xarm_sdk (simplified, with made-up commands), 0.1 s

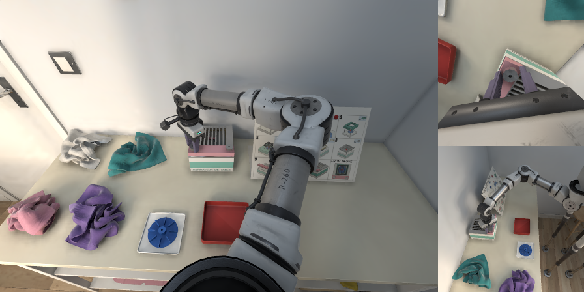R 776 124 136, 0 0 -100, 75 66 0, 38. Base. Head 2 46. Camera 251 3 678, 70 3 -72, 4 -100 0
arm.set_servo_cartesian([775.5, 124.1, 136.1, -180.0, -0.2, 131.0])
arm.set_gripper_position(292)
base.move(0.0, 0.0, 0.0)
head.move(2.1, 45.7)

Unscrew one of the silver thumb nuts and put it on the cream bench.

arm.set_servo_cartesian([775.5, 123.6, 136.3, -179.8, -0.2, 101.5])
